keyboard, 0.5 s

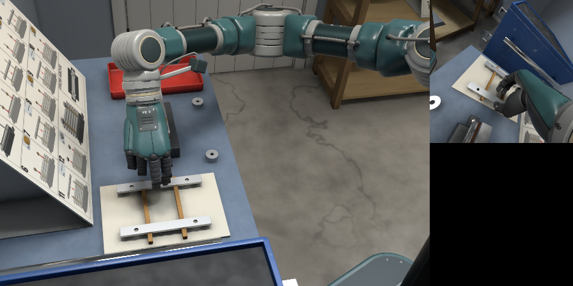R -71 729 634, 0 100 -1, 20 -1 -98, 24, tips 15 28 124, 24 66 125, 6 66 126, -10 40 65, -22 39 59. Camera 782, 3 72 70, 100 -5 0

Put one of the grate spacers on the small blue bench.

> r74 w25
